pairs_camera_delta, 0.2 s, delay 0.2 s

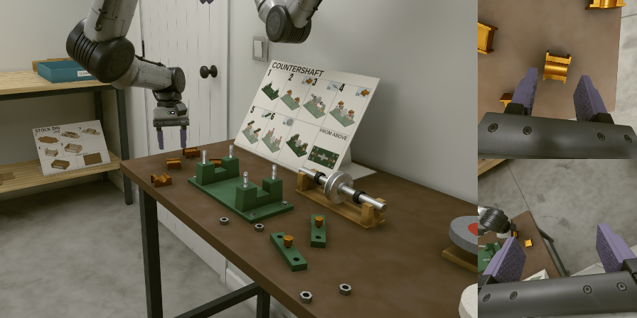R -108 -517 1356, -75 67 1, -27 -33 91, 94. L -184 -41 1180, 4 99 11, -97 7 -24, 50. Base. Camera 437, 2 -94 -34

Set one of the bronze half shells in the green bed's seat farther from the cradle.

R: position x=+0 y=+0 z=+0 | L: position x=+1 y=+41 z=+11 rotation rx=-0.1 ry=-0.1 rz=+0.0 | base forward=+0 left=+0 turn_left=+0.0
